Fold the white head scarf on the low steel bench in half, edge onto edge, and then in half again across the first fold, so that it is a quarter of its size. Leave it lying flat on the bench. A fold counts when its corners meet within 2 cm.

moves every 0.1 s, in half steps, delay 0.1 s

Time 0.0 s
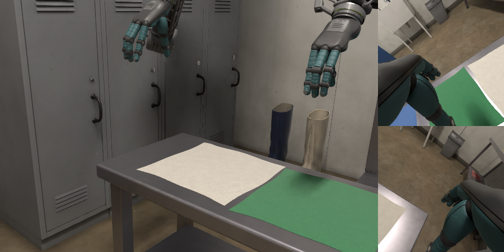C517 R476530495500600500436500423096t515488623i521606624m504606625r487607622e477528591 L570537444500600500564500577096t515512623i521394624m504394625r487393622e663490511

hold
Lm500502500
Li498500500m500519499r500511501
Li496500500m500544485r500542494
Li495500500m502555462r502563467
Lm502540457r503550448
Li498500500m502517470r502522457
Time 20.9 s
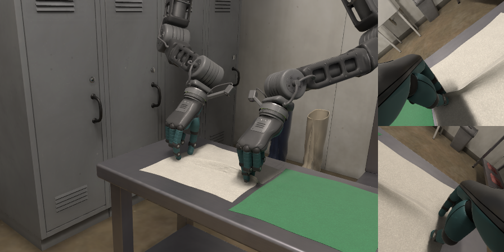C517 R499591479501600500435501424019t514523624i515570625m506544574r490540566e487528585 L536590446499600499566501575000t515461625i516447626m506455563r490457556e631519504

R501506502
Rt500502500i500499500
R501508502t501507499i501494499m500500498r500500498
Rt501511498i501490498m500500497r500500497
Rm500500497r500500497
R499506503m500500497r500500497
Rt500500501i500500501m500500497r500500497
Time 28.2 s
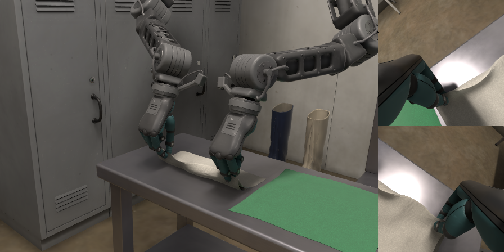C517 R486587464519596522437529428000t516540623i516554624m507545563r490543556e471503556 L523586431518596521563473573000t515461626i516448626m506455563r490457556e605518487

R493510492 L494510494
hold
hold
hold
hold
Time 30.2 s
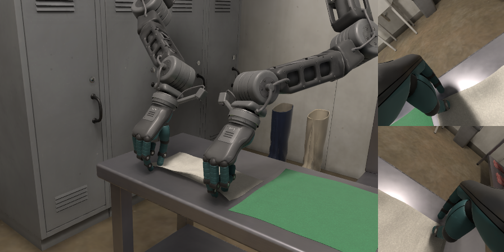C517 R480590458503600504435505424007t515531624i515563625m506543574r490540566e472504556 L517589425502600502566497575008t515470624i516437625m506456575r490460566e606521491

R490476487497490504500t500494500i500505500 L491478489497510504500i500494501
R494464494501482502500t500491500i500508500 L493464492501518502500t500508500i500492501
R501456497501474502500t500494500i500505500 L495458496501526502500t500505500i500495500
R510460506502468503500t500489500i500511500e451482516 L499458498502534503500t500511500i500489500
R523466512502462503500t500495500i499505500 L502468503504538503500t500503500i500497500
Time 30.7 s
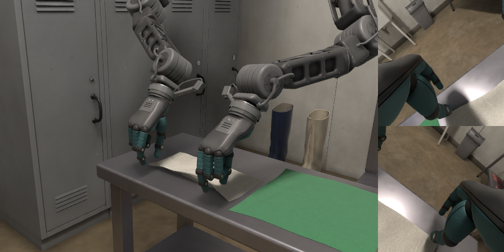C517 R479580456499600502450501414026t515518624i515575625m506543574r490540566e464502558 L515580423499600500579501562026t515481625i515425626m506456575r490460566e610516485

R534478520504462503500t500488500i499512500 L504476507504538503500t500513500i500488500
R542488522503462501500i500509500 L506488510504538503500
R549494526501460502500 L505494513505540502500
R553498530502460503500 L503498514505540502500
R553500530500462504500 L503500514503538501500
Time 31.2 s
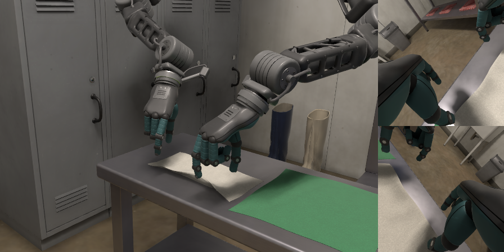C517 R490577462495600502483501401044t515507624i515587625m506543574r490540566e457500562 L516577425498600505595500531044t515494625i515413626m506457575r490460566e612510479

R555500529499462503500e486492503 L504500516503538501500
R552502528501462502500 L503500517504540500500
R546500525502462503500 L502500515505540502500
R541500521500462504500 L500500516505538502500
R535500517499462503500 L502500515504538500500
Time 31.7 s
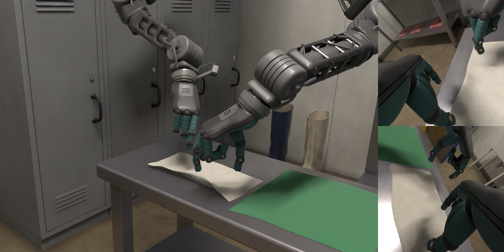C517 R502577468491600500514502401044t515507624i515587625m506543574r490540566e454498563 L517577429499600508600501500045t515494625i515413626m506456575r490460566e608509477

R527500515499460503500 L503500517503540498500
R515500510499460503500 L500500516503540498500
R506500503499462503500 L499498514504538500500
R500500500499462503500 L501500513504538500500
R500500500499462503500 L502500512503538498500
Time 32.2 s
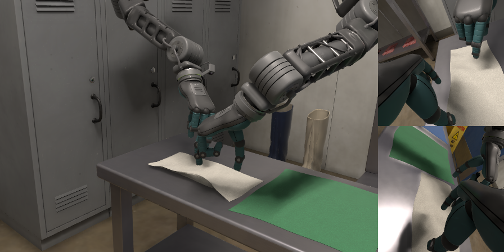C517 R507577470489599496548502412044t515507624i515587625m506543574r490540566e451493560 L517577433503599511594501465045t515494625i515413626m506456575r490460566e600507474

R501500502498462501500e495462478 L501500511503538498500
R501500502498466501500 L499500510502536499500
R498500501499470503500 L499500507502530499500
R498500501498478501500 L499500507501522497500
R500500500498486501500 L502500503501514497500
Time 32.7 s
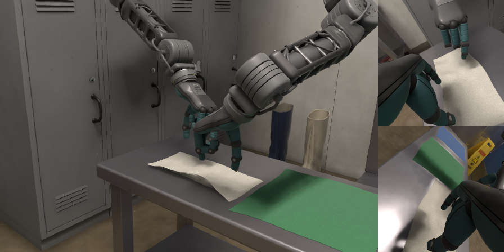C517 R507577470489599490573501432044t515507624i515587625m506543574r490540566e451486556 L518577436508599511577501437045t515494625i515413626m506457575r490460566e591505472

R501500502500492500500
hold
hold
hold
R506502494 L494502510
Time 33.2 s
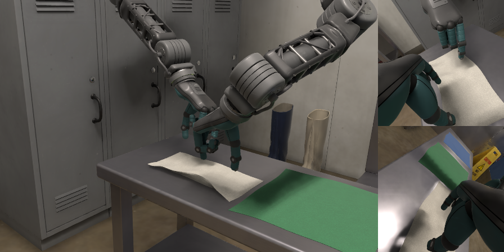C517 R507577470489599490576501435044t515507624i515587625m506543574r490540566e451485556 L518577436509599511576500435045t515494625i515413626m506456575r490460566e590505471

R517506489 L481506524500502500500
R529512482499502498500 L469510540
R535518476 L461516549
R535524476 L460522552502502499500
R533528477498502501500 L463528545
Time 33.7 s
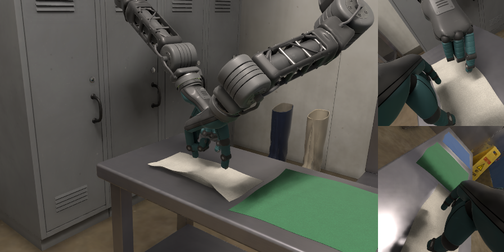C517 R514581465490599490575501434044t515507624i515587625m506543574r490540566e459489552 L510580446510599512575500434045t515494625i515413626m506457575r490460566e587508475

R521530479 L468528529
R505530481 L476530511
R493528483499500498500 L482526496499500498500
R489524483 L485524490
R489520488 L490520490
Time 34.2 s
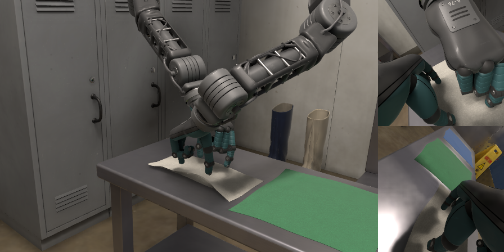C517 R516588461490599489574500433044t515507624i515587625m506543574r490540566e468495551 L505587449511599512575500433045t515494625i515413626m506457575r490460566e578508477

R494518494 L495518496
R498516497 L500516500
R502512499 L503512501
R498510501 L503508501
L501506502
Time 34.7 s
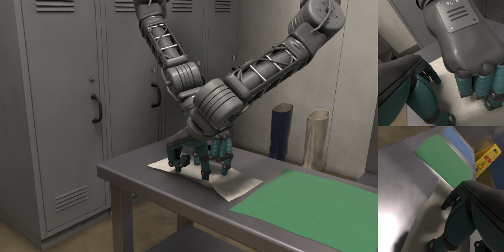C517 R515590459491599489575499433045t514505624i515587625m506543574r490540566e471498551 L504591448511599511575500433045t516494625i515413626m506457575r490460566e575508478

R497508504t501501501 L501506502t499499500
R498506505i500501500
L504508503
Rt501502500 L503506505i499500500
Ri501502500 Lt497499500
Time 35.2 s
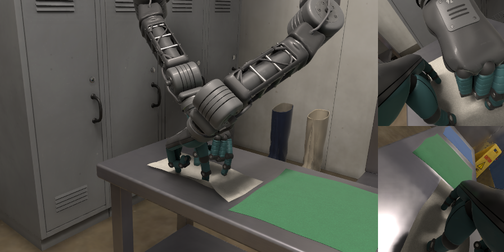C517 R515590459490599489574500433045t514505625i515587625m506543574r490540566e471497551 L504591448511599511575499433045t516494624i515412626m506457575r490460566e575508478

R497506506i501496500
Rt501508500i501490500m500500497r500500498
Rt501510500i501488500r500500497
Rt501508500i500492500m500500497r500500497 Lt497499499
Rt501506500i500495500m500500497r500500497
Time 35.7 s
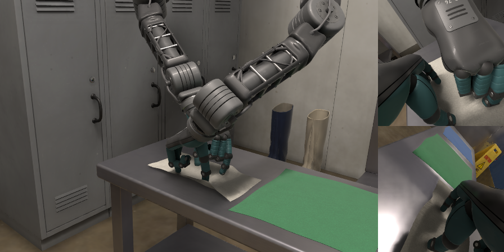C517 R515590459490599489574500433035t514511624i515579625m506543572r490540563e471497551 L504591448511599511575499433045t516494624i515413626m506457575r490460566e575508478

Ri500497500m500500497r500500497 Li500499499
Rt501503500m500500497r500501498 Lt498499500
Rm500500499r500501500
R500506504m500500501r500500502 Lt499499501
R500504504t501504500i500497500m500500503 L504504503t500493501i500507501
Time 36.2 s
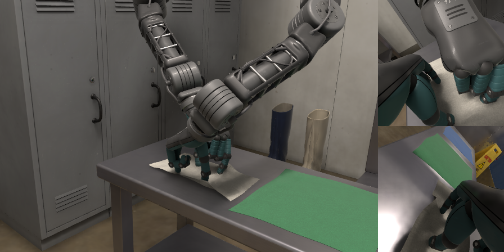C517 R515590459490599489574500433033t514512624i515577625m506544568r490541561e471497551 L504591448511599511575499433045t514494624i515412625m506457575r490460566e575508478

Rt501510499i500492499m500500502 Lt500494501
R500502504t502516498i502486497m500500499r500501499 Lt500495500i500507500
Rt502519497i502483496m500500497r500500497 L502504503i500505500
Rt502516497i502486497m500500497r500500497 Lt500497500i500505500
R501502502t501505500i500496500m500500497r500501497 Lt500496500i500505500
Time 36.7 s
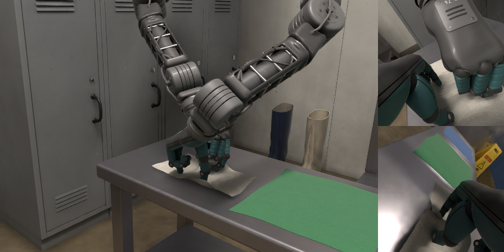C517 R515591460490599489575500433008t516529622i517561622m506543568r490541560e470498551 L504591448511599511575499433036t515490624i515420625m506457575r490460566e575508477

R501502502t500498501i499502502m500500497r500501497 Lt500496500i500505500
R501504502t499498501i499501501 L503502501t500496500i500505500
Rt500502500i500497500m500501498r500501498 Lt500495500i500505500
Rt500505500i500494499m500501498 Lt500495500i500505500
Rt501507499i501493498 L501504502t500495500i500505500
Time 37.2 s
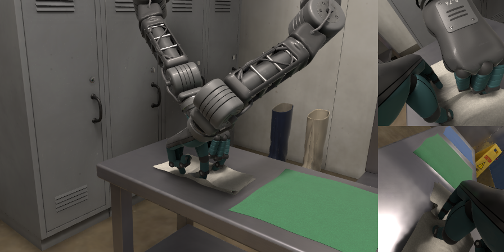C517 R515591460490599489574500433003t515533622i516558623m507544564r490543556e471498551 L504591448511599511575500433027t515484624i515428625m506457574r490460566e575508477

R499502503t501508498i501491498m500501499 Lt500495500i500505500
Rt501510497i502490497 Lt500495500i500505500
Ri502490497 L502504503t500495500i500505500
Rt500504500i500496499 Lt500495500i500505500
R501504502t500502500i500497499 Lt499495500i500505500
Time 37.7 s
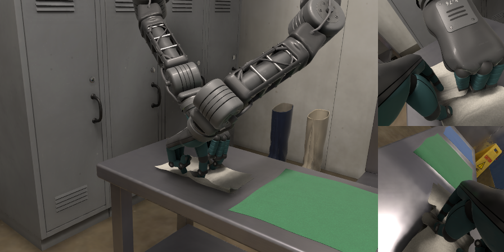C517 R515591460490599489574500433000t516538622i517554623m507545563r490543556e470498551 L504591448511599511575500433019t516479625i515434626m506457574r490460566e575508478

Rt500504499i500495498 Lt499495500i500506500
Rt501507499i501492498 Lt499494500i500506500
R499502503t501508498i501491497 Lt500494500i501507500
Rt501510497i502489496 L503502501t500493500i501507500
Rt501511496i502488495 Lt500493499i501508499
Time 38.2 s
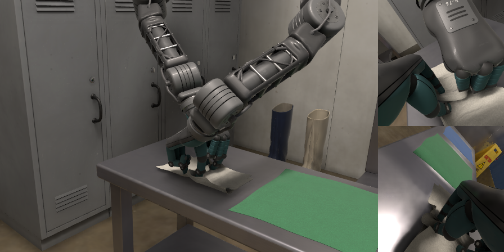C517 R515591460490599489574500433000t515538623i517554624m507545563r490543556e470498551 L504591448511599511575500433010t516474625i516440626m506457574r490460566e575508477

L502504503t500493499i501508499
Lt500493499i501508498
Lt499496499i501508498
Lt500498499i501506498
Lt500492498i501508498m500500499
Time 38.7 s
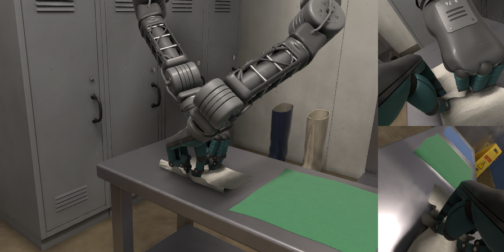C517 R515591460490599489574500433000t515538622i517554624m507545563r490543556e470498551 L504591448511599511575499433002t515470625i517448626m506457574r490460566e575508478

L501502502t501486496i502513495m500500497r500500497
R501504502 Lt501481494i503517493
L501504502m500500497r500500497
Lm500500497r500500497
Lm500500497
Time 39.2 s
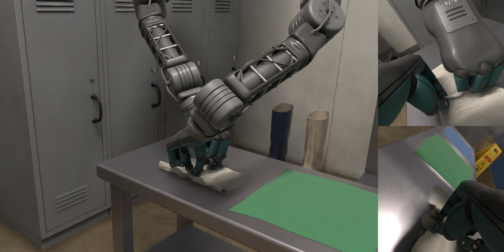C517 R515591460490599489574500433000t515538622i517554624m507545563r490543556e471498551 L504591448511599511575500433000t515467624i517451625m506456570r490460562e575508478

Lt502483495i503516493m500500497r500500497
Lm500500497r500499497
Li503516493m500500497
Lt501482494i503517492m500500497r500499498
R499502503 L501502502m500500497r500499498
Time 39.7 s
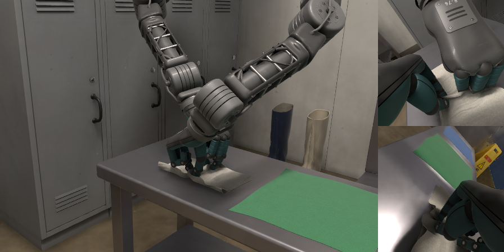C517 R515591460490599489574500433000t515538622i517554624m507545563r490543556e471498551 L504591448511599511575500433000t515466624i517451625m506456565r490459558e575508478

R503490505 L497490502t502482494m500499498
R506474506e479496507 L493474504r500499499
R505454504t501509497i502490496e471498514 L492454502m500499499r500498499
R501444502t501504499i501495499e469502517 L496442500
R502458499t500502500i500497500e481500511 L497458499
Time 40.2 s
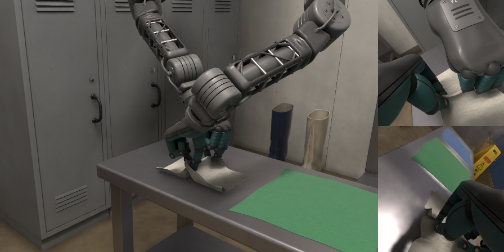C517 R515581460490599489574500433000t515537623i517554624m507545563r490543556e465497553 L503581449511599511575499433000t515466624i518451625m506455563r490456555e580508476

Rt501504499i501495498 L499482498
Rt501508498i501492497
Rt501505499i501495499
Rt501505499
hold
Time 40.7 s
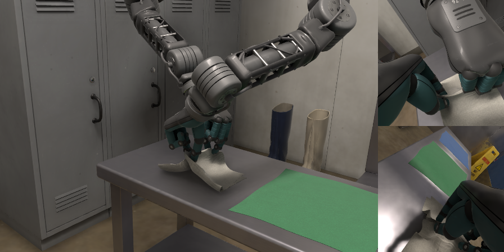C517 R515580460490599489575500433000t514537624i517553625m507545563r490543556e464497554 L503580449511599512575500433000t515466624i518451625m506455563r490456555e580508476

Ri501494498m500500501
R500502500t502506499 L500502500
R500520500e514516504 L500522500
R500540500r500500501e530532509 L500542500
R501548502t502507498i501493498e533532507 L501548502
R501542502t501509497i501491497 L499540503
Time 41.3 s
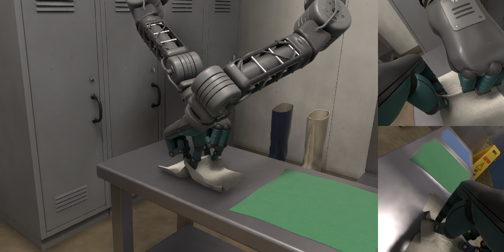C517 R515587460490599489575500433000t514537624i517553625m507545564r490543557e469502555 L503587449511599512575500433000t515466624i518451625m506455563r490456555e577508477

R500528500t502508498i501492498m500500499r500500499 L498526501
R499514498i501492497 L499512498
R500506500 L499504498
Rt502511497i502490497
Rt502513496i502489496
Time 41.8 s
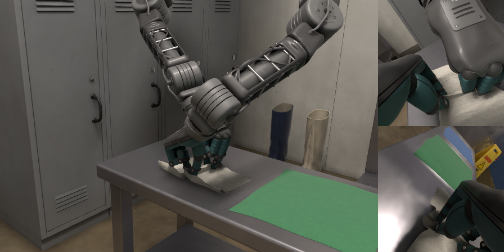C517 R515590460490599489575500433000t514537624i517552625m507545563r490543556e472503555 L503591449511599512575500433000t515466624i518451625m506455563r490456555e574508478

Rt502514495i502487494
Rt503516494i503484493
Rt503517494
Rt502512496i500488495m500499502r500500502 Lt501487496i501511495m500500502r500501502
Rt501502499i493500499m500499506r500499505 Lt500495498i499498499m500501507r500503506
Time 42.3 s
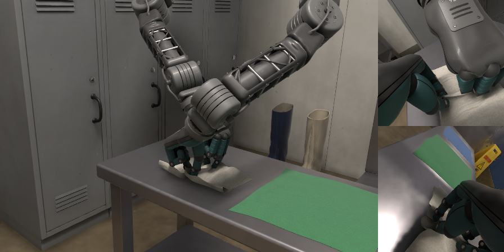C517 R515590460490599489574500433000t514538624i524550625m507545563r490543556e472503555 L503591449511599512575500433000t515466624i518451625m506455563r490457556e574508478

Rt501494500i492510500m500499510r500496507 Lt500502500i498488500m500500508r500501507
Rt504493501i496512501m500499509r500498507 Lt500503501i498487501m500500506r500502508
Rt504493501i497512501r500499506 Lt500504501i498488500m500500505r500501505
Ri497509500 Lt499503501i498493500r500501503
L501502502i499497500
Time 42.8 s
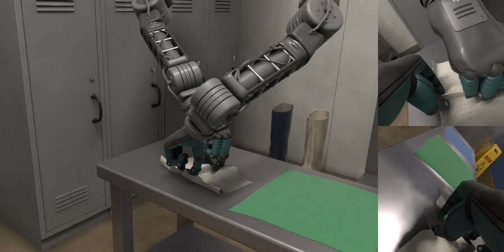C517 R515590460490599489575500433007t515532624i515563625m507543574r490540566e472503555 L502591449511599511575500433008t515469625i515436625m506456573r490460566e574508478

Rt502492500i498508499 Lt499507500i499494500
Rt502488500i500506500 Lt500510499i500494500
Rt502488500i500503501 Lt500511499i500496500
Rt501491500
R498500501t500488499i500505500 Lt500507500i500495500
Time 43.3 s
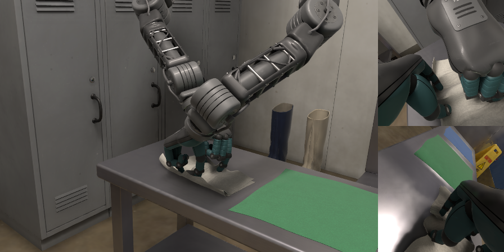C517 R516590460490599489575500433023t517519624i515570626m507543574r490540566e472503555 L503591449511599511575500433023t515481624i515430625m506456574r490460566e574508478

Rt500488500i501509500 L500502500i500490500
Rt499494500i500510499 Li500490500
R498502501t499502501i500507500 L501502502i500492500
Rt499500500i500510499 Lt500505501i500491500
Rt499497500i500509500 Lt500511501i500488500
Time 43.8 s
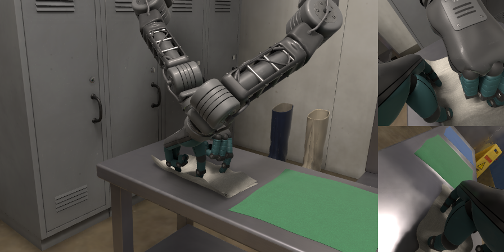C517 R515590460490599489574500433036t516512624i515582625m507543574r490540566e471503555 L502591449511599511575500433033t515485624i515418625m506456574r490460566e574508478

R501500502t499495500i500506500 Lt500511500
Ri500500501 Lt500510500i500498500
R500500500t500493500i500501500 L502502499t501512499i500498500
Ri500503500 Lt501510499i500499500
R502502499 Li500499500
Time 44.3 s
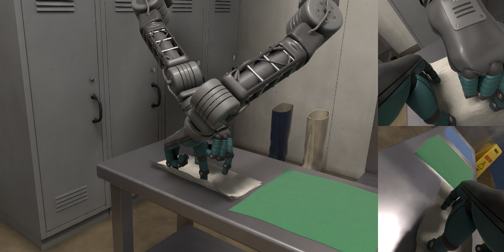C517 R515590460490599489575500433048t515503624i515589625m507543574r490540566e471503555 L503591449511599511575499433055t516502624i515409625m506456574r490460566e574508478

Lt499500500
R500502500 Lt499495500
Ri500502500
L500502500t500495501i500504501
Lt500491501i500510500m500501498r500500498
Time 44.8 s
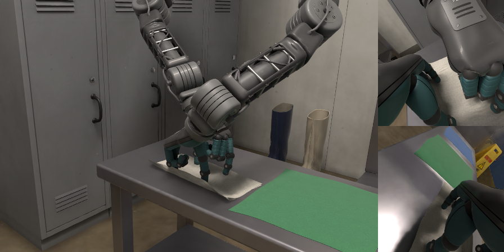C517 R515590460490599489574500433048t515503624i515590625m507543574r490540566e472503555 L503591449511599512575500433051t515499624i515409625m506456574r490460566e573508478

L501502502t500492501m500500497r500500497
Ri500503500 Lt500495500i500505500m500500497r500500497
Rt500499501 Lt500496500i500503500m500500497r500500497
Li500502500m500500497r500499498
Li500501500m500500499
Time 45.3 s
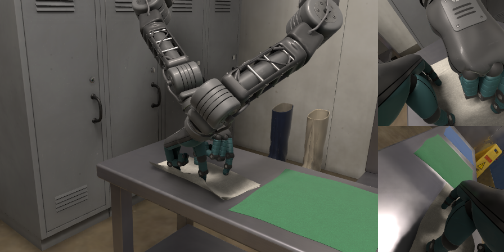C517 R515590460490599489574500433048t515504625i515590626m507543574r490540566e472503555 L502591449511599511575500433040t515492625i515419625m506456569r490459561e574508478

L501504502i500501500r500500501
R499502503t500501500i500497500r500500499 Lm500500502
Rt501506500i501491501m500500498r500501498 Lr500500502
Rt501511500i501487500m500500497r500500497 Lm500500502
R501496502500500500500m500500497r500500497 L502498503t500499500i500499500r500500501
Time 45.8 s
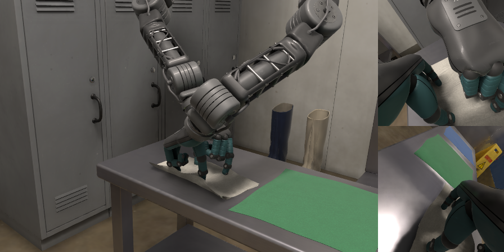C517 R515590460490599489574500433042t515507625i515584626m507543572r490540564e472503555 L502591449511599511575499433039t515492625i515419625m506456571r490459563e574508478

R501482502t501510499i501491499m500500497r500500497 L502484503t499500500i500497500m500500502r500501501
R501466502t500508499i500493499m500500497r500500497 L503468501t500502500i500495500m500500502r500501502
R499456498t500492500i499510500m500500504r500500504 L501456497t500503500i500495500m500500502r500500502
R499462498 L501462497i500496500m500500502r500500502
Rt500491500r500500504
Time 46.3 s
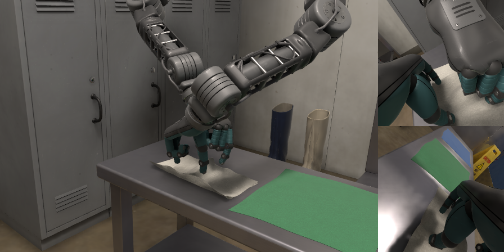C517 R515582460490599489574500433042t515508625i515586625m507543574r490540566e466500555 L503583449511599511575499433044t515494625i515413625m506456574r490460566e579508476

Ri500503500 L501496502
hold
R500500500
hold
R500502500 Lt500496500i500504500
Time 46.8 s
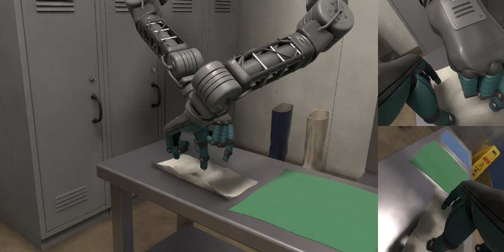C517 R515582460490599489574500433044t515506625i515588625m507543574r490540566e466500555 L503583449511599512575500433044t515494625i515412625m506456575r490460566e579508476

R500516500500502500500 L501502497498502501500
R500528500 L502506495498504501500
R502534499500502500500 L501508490498502501500t500497500i500504500m500500499r500500499
R502530499 L500508488497500504500t500502500i500501500m500500499r500500499
R500524500 L499508489t500497500i500505500
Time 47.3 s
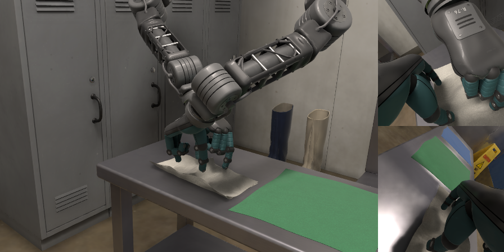C517 R515588460490599489574500432044t515506625i515588625m507543574r490540566e470503555 L503584447509599510574500432038t515490625i515418625m506456574r490460566e578508476

R498516501 L499510494497500502500t500500499i500499500m500500501r500500501
R500508500 L494512494495500503500i500498500m500500501r500500501
L493514492496500505500t500501500
L491516489497500504500
L490518490497500504500
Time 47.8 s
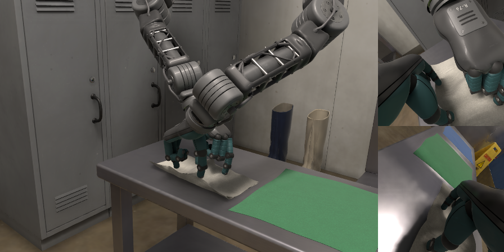C517 R515590460490599489573500432045t515506624i515588625m507543574r490540566e472503555 L501587445507600507574500432038t515490624i515417626m506456575r490460566e575507477

L491516491497500502500
L494516494
L495512496
L498508497
hold
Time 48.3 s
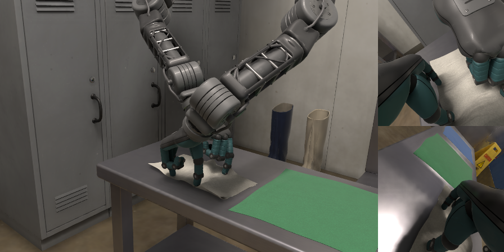C517 R515590460490599489574500432045t515506624i515588625m507543574r490540566e472503555 L500591443506600506574500432038t516490624i515417626m506456575r490460566e570506477

L500502500
Lt499500500
hold
R500498500
R501488502
R501476502
R498468501
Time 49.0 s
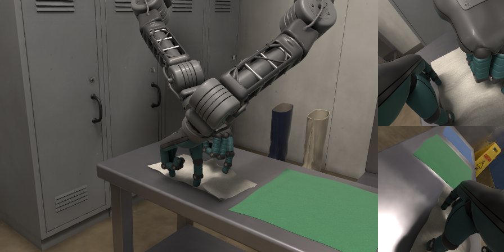C517 R516588461490599489574500432045t515506624i515588625m507543574r490540566e470503556 L500591443506600505574499432039t515490624i515417625m506456575r490460566e570506477

R497468499
R497480499
R502492499
hold
hold
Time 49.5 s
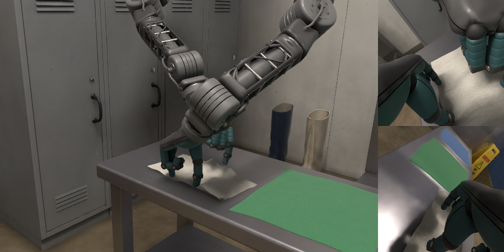C517 R515583460490599489574500432045t515506624i515588625m507543574r490540566e467501556 L500591443506600505574499432039t515490624i515416625m506456575r490460566e570506477

hold
L501504502
hold
hold
Lt500495500i500505500
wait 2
Lt500496500i500505500
Lt500496500i500505500
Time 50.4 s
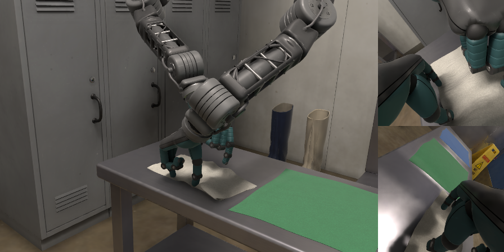C517 R515583460490599489574500432045t515506624i515588625m507543574r490540566e467501556 L500591443506600505574500432033t515487624i515420626m506456575r490460566e570506477

Li500505500
Lt500496500i500505500
Lt500496500i500505500
Lt500496500i500506500
Lt500495500i500506500
Li500506500
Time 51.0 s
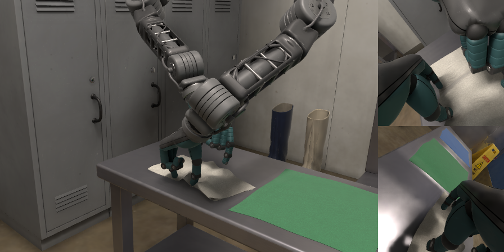C517 R515583460490599489574500432045t515506624i515588625m507543574r490540566e467501556 L500591443506600506574500432024t515482625i515428626m506456575r490460566e570506477

Lt500495500i500506500
L503504501t500495500i500506500
Lt500495500i501506500
R501500502 Lt500495500i501507500
Lt500495500i501507500
